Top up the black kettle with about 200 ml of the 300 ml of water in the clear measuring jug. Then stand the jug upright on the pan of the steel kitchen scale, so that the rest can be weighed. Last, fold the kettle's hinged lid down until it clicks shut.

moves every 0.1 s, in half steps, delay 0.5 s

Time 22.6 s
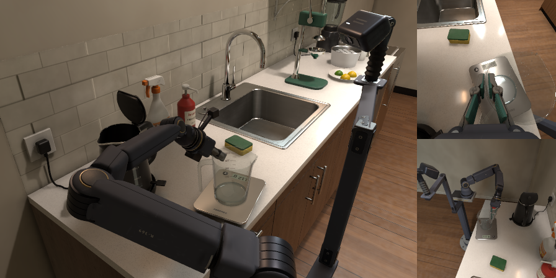C531 R511639454553568550572495431007e453594356

hold
R502500501500500500533
hold
R500500500
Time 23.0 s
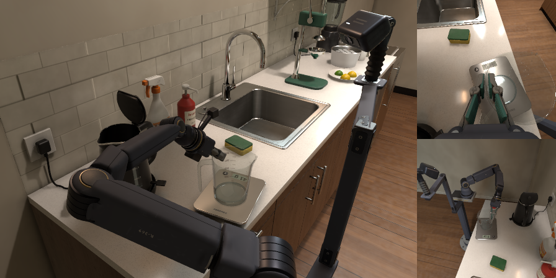C531 R511639454553568551572495431007e453594356

hold
hold
hold
hold
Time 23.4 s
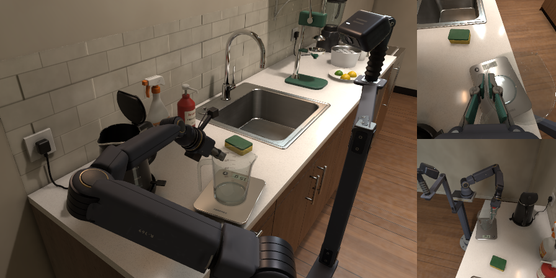C531 R511639455553568551572495431007e453594356

hold
hold
hold
R497496497
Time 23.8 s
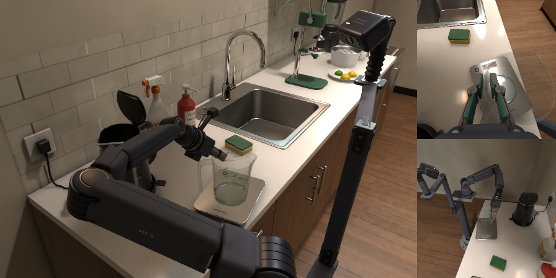C531 R511638454553568551572495431022e453594356

R494490492
R484480484
R475470477e493506468
R471464473e494506464
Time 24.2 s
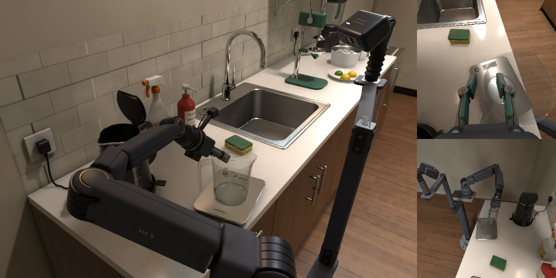C531 R511639454553568551572495431040e453594356

R469462472e497498463
R475466474e498496467
R483478483e499498479
R489488491e499500489
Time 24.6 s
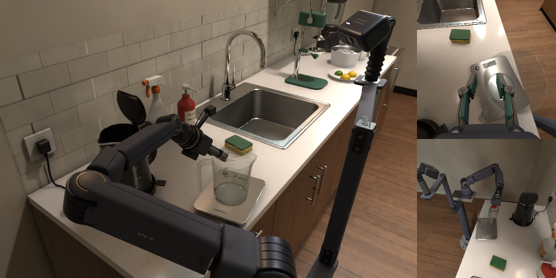C531 R508634451553568551572495431040e452594352

Re501500496
hold
hold
R496492505500496500500
